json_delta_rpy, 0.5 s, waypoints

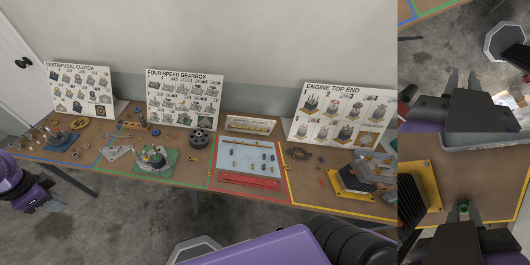R 120 -809 35, 0 0 -100, -32 -95 0, 25. L 359 363 161, 0 -1 -100, -79 -61 1, 26. Base. Camera 126 -20 634, 64 -16 -75, -24 -97 0

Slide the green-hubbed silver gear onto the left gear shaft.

{"right": {"position": {"x": 19.7, "y": 35.9, "z": 182.9}, "rotation": {"roll": 0.0, "pitch": 0.1, "yaw": 0.0}, "grip": 0.00}, "left": {"position": {"x": -0.1, "y": 0.7, "z": -0.5}}}
